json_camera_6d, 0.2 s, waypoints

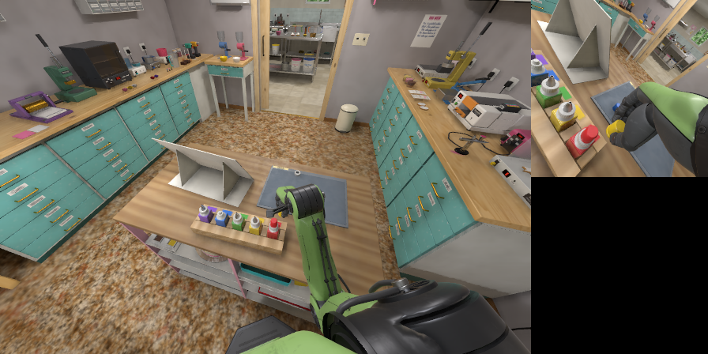R 60 118 620, 0 69 72, -16 -71 69, 17, tips 15 30 124, 24 61 125, 7 63 125, -10 43 55. Base. Head -17 46. Camera 709, 0 -70 -72
{"arm": {"position": [0.060, 0.118, 0.620], "rotation": [-0.987, 0.116, -0.112, -0.162, -0.710, 0.685], "gripper": 0.017, "thumb": [0.015, 0.030, 0.124], "index": [0.024, 0.061, 0.125], "middle": [0.007, 0.063, 0.125], "ring": [-0.010, 0.043, 0.055]}, "base": [0.000, 0.000, 0.000], "head": [-0.301, 0.801]}

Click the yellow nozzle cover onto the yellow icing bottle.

{"arm": {"position": [0.059, 0.118, 0.621], "rotation": [-0.987, 0.116, -0.112, -0.161, -0.710, 0.685], "gripper": 0.002, "thumb": [0.016, 0.049, 0.118], "index": [0.022, 0.052, 0.123], "middle": [0.006, 0.054, 0.122], "ring": [-0.010, 0.043, 0.055]}, "base": [0.000, 0.000, 0.064], "head": [-0.301, 0.800]}
